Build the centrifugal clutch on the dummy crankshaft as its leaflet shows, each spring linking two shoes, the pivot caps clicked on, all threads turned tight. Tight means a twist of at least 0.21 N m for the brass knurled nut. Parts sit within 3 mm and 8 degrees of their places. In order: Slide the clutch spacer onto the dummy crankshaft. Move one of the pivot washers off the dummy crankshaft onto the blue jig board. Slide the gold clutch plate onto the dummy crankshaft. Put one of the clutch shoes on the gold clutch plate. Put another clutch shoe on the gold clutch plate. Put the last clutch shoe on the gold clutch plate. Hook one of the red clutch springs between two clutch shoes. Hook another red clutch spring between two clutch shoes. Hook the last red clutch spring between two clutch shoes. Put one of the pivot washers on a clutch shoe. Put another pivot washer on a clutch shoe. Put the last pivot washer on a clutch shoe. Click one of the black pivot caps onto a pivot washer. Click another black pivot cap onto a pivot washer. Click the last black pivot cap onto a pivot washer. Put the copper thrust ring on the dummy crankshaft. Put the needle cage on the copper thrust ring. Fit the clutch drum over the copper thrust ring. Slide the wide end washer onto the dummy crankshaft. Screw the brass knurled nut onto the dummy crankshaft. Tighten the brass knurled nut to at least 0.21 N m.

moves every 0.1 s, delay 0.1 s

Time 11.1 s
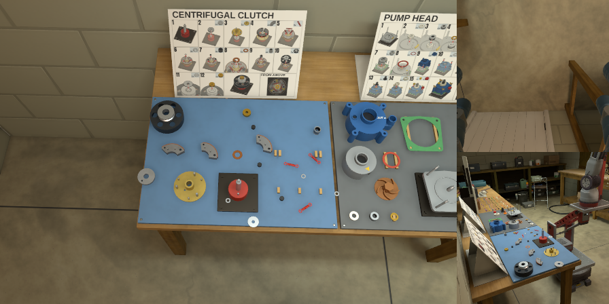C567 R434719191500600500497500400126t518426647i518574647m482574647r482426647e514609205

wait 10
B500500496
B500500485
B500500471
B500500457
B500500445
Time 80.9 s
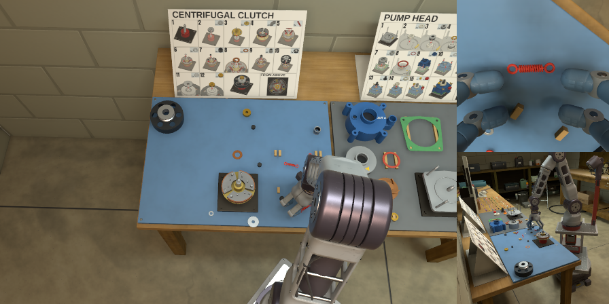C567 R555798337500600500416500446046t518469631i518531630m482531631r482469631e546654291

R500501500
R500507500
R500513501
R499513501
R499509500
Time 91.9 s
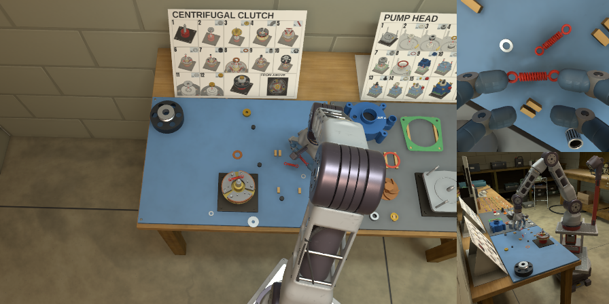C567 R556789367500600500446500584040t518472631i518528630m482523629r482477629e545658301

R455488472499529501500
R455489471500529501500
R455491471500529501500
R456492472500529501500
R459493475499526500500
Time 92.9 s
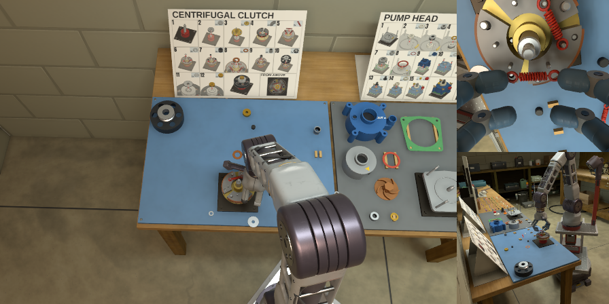C567 R518783343500600500524500597040t518472631i518528630m482523629r482477629e532651281

hold
hold
hold
R500501500500501500500
R500503500500502500500
R499504500
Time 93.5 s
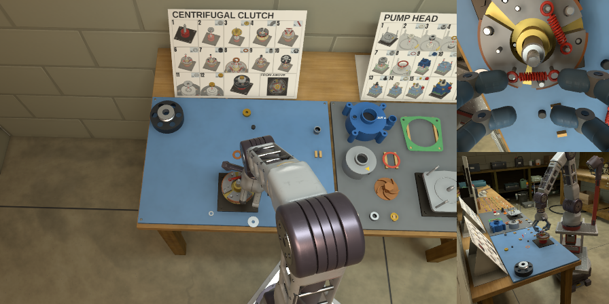C567 R518783343500600500525500597040t518472631i518528630m482523629r482477629e532651281

R499504500
R500504500
R500504500
R500504500
R500504500t500501500i500497499
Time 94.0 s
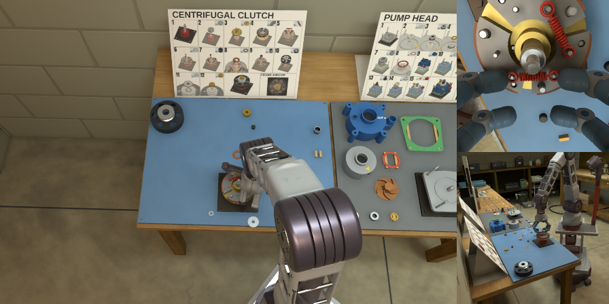C567 R517785343500600500525500597040t518472631i518528630m482523629r482477629e532651283

Ri500499500
R500501500t500499500i500501500
Rm500501500r500499500
Rt500498500i500502500m500502500r500498500
hold
Rt500497500i500503501m500503500r500497500
hold
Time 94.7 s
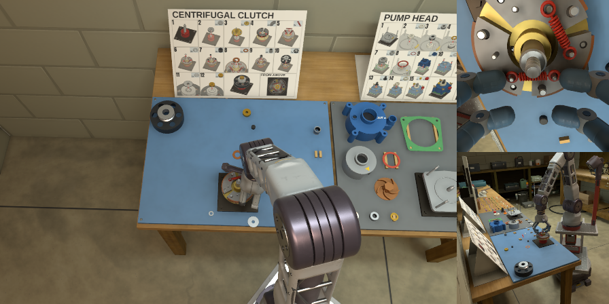C567 R517786343500600500525500597044t518470631i518530631m482525629r482475630e532652283

Rt500499500i500501500m500504501r500496501
Rm500504501r500496501
Ri500499500
Ri500499500
hold
hold
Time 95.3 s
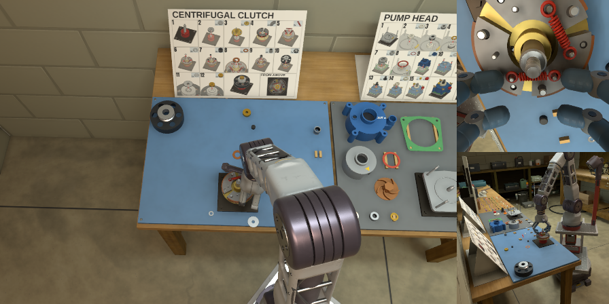C567 R517786343500600500525500597046t518469631i518531631m482530630r482470631e532652283

R500493500m500501500r500499500
R501486501500502500500
R506483504500509500500
R512486508500517500500
R518493512500524500500
R521500515500528500500
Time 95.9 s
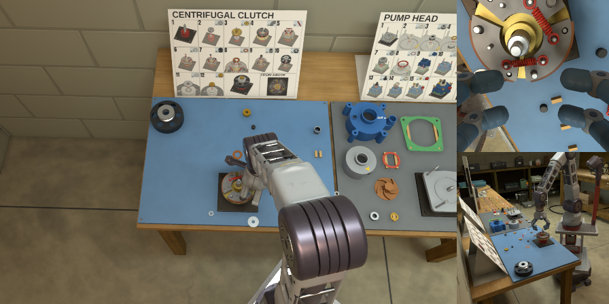C567 R521780345500600500542500591046t518469631i518531631m482531630r482469631e534651280

R523506515500530500500
R523508515500530500500
R522510515500530499500
R522511514500531499500
R522512514500531500500
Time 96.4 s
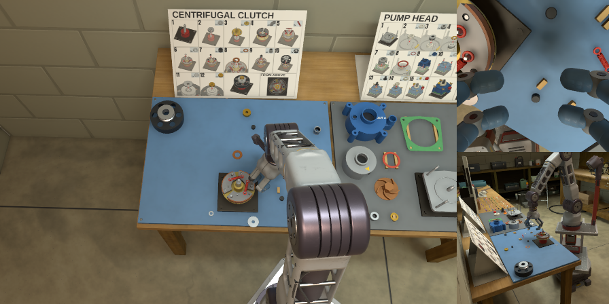C567 R533783353500600500584501554046t518469631i518531631m482531630r482469631e537653289

R521513514500530500500
R521514514500530499500
R520514514501530499500
R519516513501529499500
R517517511500527500500
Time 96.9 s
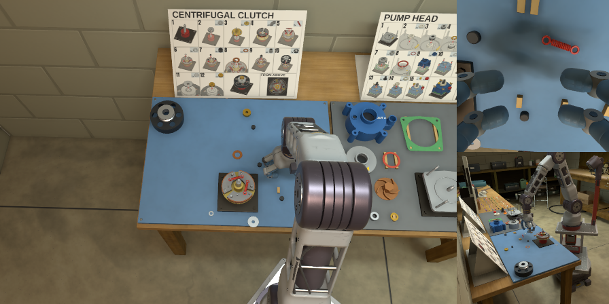C567 R544791361500600500600500500046t518469631i518531631m482531630r482469631e541657300

R511517507500519500500
R505515503500510499500
R502510501
hold
hold
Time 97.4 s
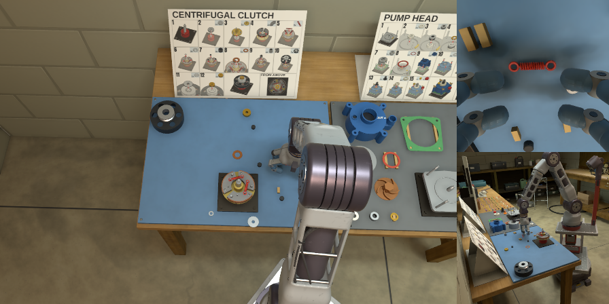C567 R549798363500600500597500476046t518469631i518531631m482531630r482469631e543661306

hold
R499507500
R499513500
R500513500
R500509499
R500506500
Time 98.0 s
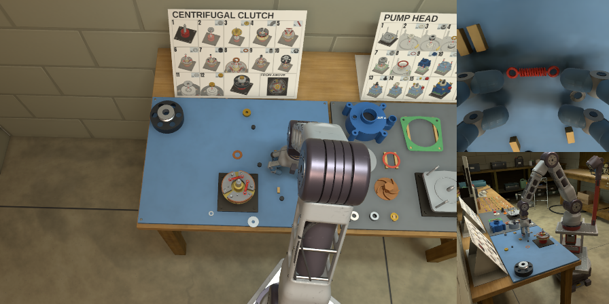C567 R549802363500600500597500476046t518469631i518531631m482531630r482469631e543663310

hold
Ri500501500
Rt500502500i500497500m500497500r500503500
Rt500504500i500495500m500495500r500505500
Rt500505500
Rt500501500i500501500m500495500r500505500
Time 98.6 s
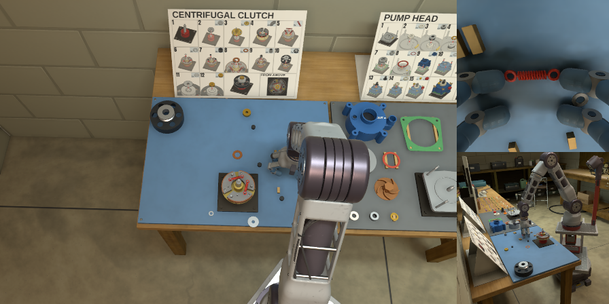C567 R549803363500600500597500476042t518471631i518529631m482527630r482472630e543663310

Rt500501499i500497499m500499499r500501499
Rt500502499i500495499m500498499r500502499
Rt500504499i500494499m500498499r500502499
hold
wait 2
R500492500
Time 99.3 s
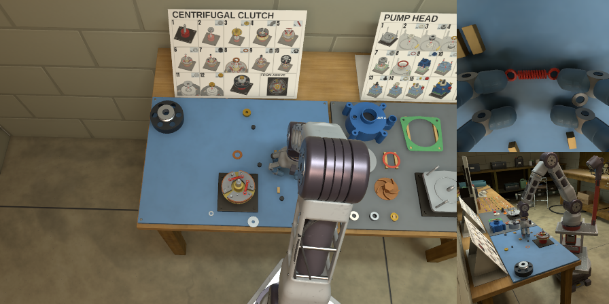C567 R549803363500600500597500476041t518472630i518528630m482523629r482477629e543663310

R499482500
R496470498
R490462495
R479458489500502500500
R469461484500506500500
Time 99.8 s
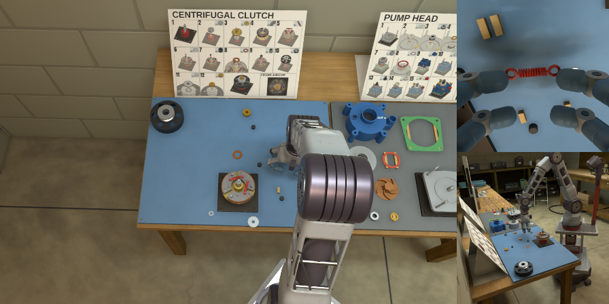C567 R544787361500600500597500475039t518473630i518527631m482523629r482477629e540656296

R463467480500513501500
R459473479499520501500
R456477477499522500500
R455480476500522500500
R454484476500522501500
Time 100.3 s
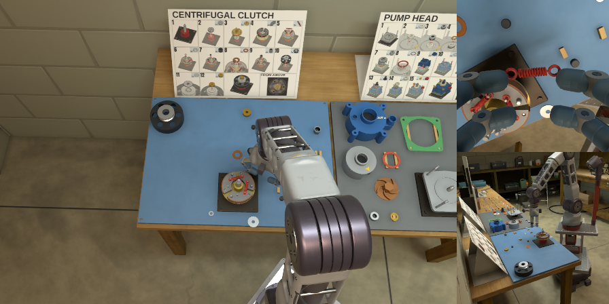C567 R521772349501600500583500444039t518473630i518527631m482523629r482477629e534650277

R453489476499520501500t500503499i500495498m500499500r500501500
R456499477499512501500
R463509480
R475522487
R486530493
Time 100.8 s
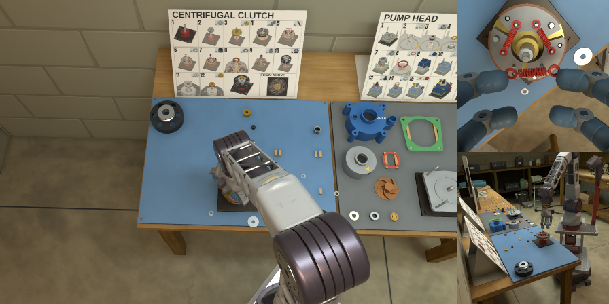C567 R501774338500600500571500430038t518473631i518527630m482522629r482478629e530650273

R494528497
R498520499
R500510500
hold
hold
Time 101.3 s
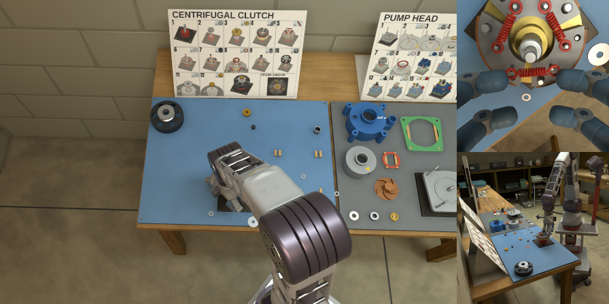C567 R499783337500600500571500430038t518473631i518527630m482522629r482478629e527651280

hold
R500501500500501500500
R499502501500503500500
R498502501500505500500
R498503500
R499504500
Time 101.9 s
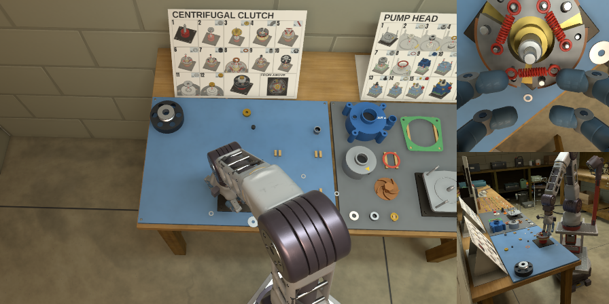C567 R499783338499600500568500426038t518473631i518527630m482522629r482478629e527651281

R500505500
R500505500
R500505500
R500504500t500502499i500496499
Rt500501500i500499500
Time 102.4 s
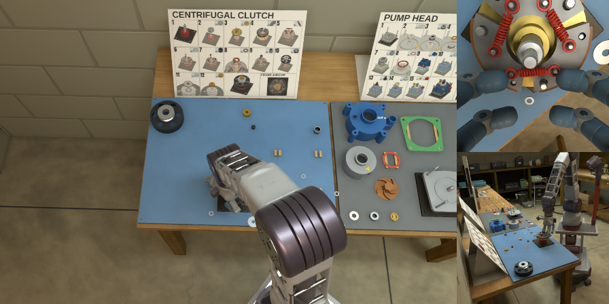C567 R499786338499600500568500426038t518473631i518527630m482522629r482478629e526652283

R500501500t500499500i500501500
Rm500501500r500499500
Rt500498500i500501500m500502500r500498500
Ri500502500
Rt500497500i500504500m500504500r500496500
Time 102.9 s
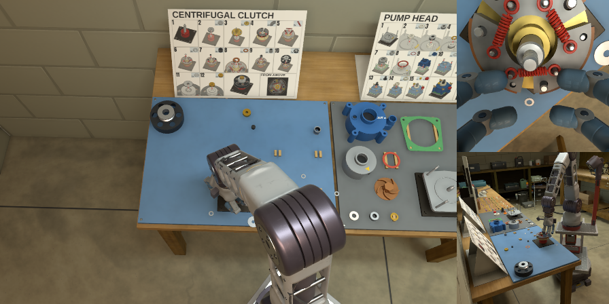C567 R499786338499600500568500426041t518471631i518528630m482524629r482476629e526652283

Rt500497500
Rt500499500i500502500m500505501r500495501
Ri500499500m500504501r500496501
Ri500499500
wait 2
R500493500
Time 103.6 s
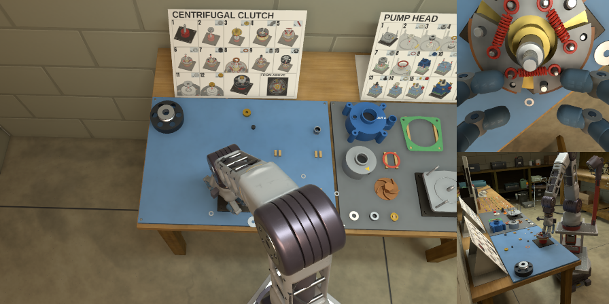C567 R499786338499600500568500426046t518469631i518530630m482530630r482470630e526652283

R498487498t500503500i500498500m500499500r500501500
R493490493500499500500t500507500i500495500m500495500r500505500
R486498488500496500500t500510500i500492500m500492500r500508500
R478510481500490500500t500511500i500490500m500490500r500511500
R474521477500485500500t500498500i500499500m500499500r500501500
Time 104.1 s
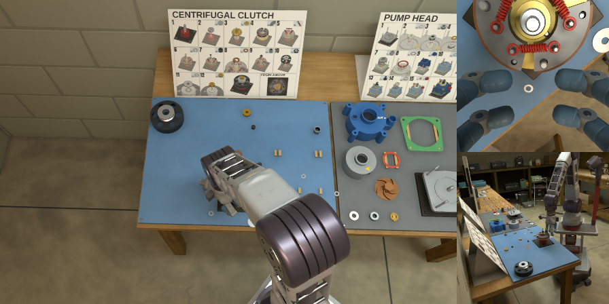C567 R493784333500600500573500432028t518480631i518523630m482522630r482478630e525651279

R475527478500484500500t500498499i500497499m500498499r500502499
R480527482500486500500t500497500i500498500m500498500r500502500
R488524489500492500500t500503500i500495500m500496500r500504500
R495519496500497501500t500505501m500496501r500504501
R499510499t500503500i500500501m500500501r500500501
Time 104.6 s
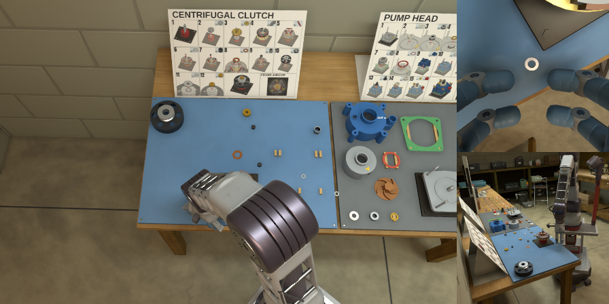C567 R484797325500600500585500447023t518480631i518518630m482519630r482482630e515655286

Rt500502499i500497499m500497499r500503499
Rt500500499i500499500m500499500r500501500
hold
R501501500t500502500i500496499m500496499r500504499
R501508500t500500501i500499500m500499500r500501500
R500514500t500503499i500496498m500496498r500504498
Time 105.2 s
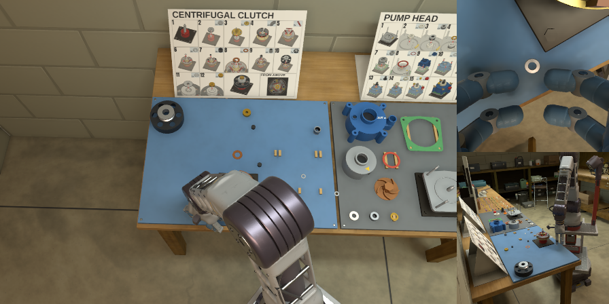C567 R484799325500600500585500447017t518482630i518516630m482516630r482485630e514655288

R500513500t500501501i500502501m500502501r500498501
R500509500t500501500m500502501r500498501
R500505500
hold
Rt500499501
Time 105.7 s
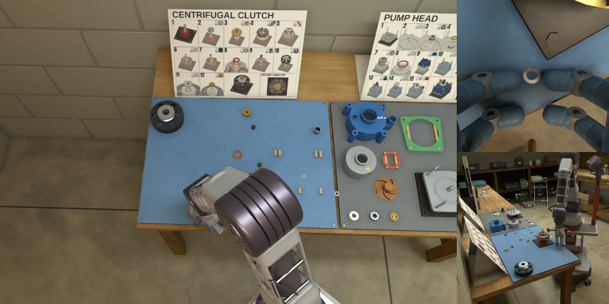C567 R484803325500600500585501447017t518484630i518516630m482517631r482484630e511657291

Rt500501501i500499501m500498500r500501501
Rt500505501i500496501m500495500r500504501
hold
Rt500504500i500495500m500499500r500505500
Rt500498500i500499500m500501500r500505500
Rr500505500
Rr500505500
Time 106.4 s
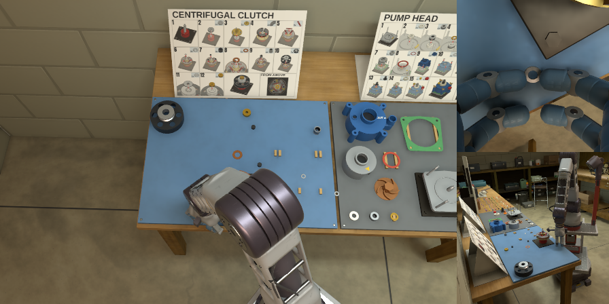C567 R484803325500600500585500447010t518487631i518513631m482514631r482490631e512657291

Rr500505500
Rt500502500i500497499m500495498r500502499
Rt500505498i500493497m500491496r500505497
Rt500507497i500489495m500488494r500507495
Rm500489494
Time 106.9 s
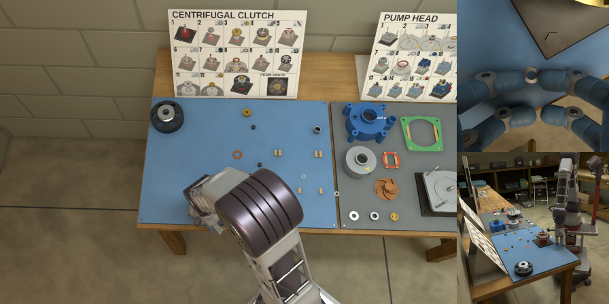C567 R484804325500600500585500447010t518487630i518512630m482513631r482497628e511657291

Rm500491495
Rm500493496
hold
R500500501
R500495501
R500487500499501500500
R504477502500503500500
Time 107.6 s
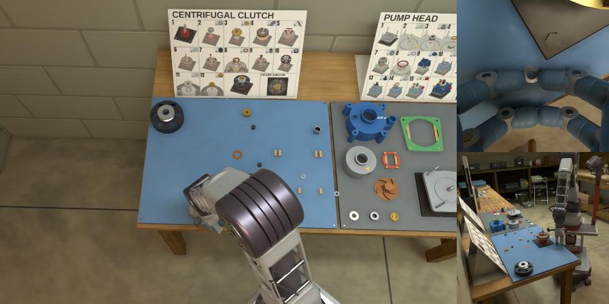C567 R484802325500600500585500447010t518487631i518512631m482510629r482498627e513656289

R509469506500506500500
R517466511500509500500
R524467515500510500500
R526474516500508499500
R522482514500505499500
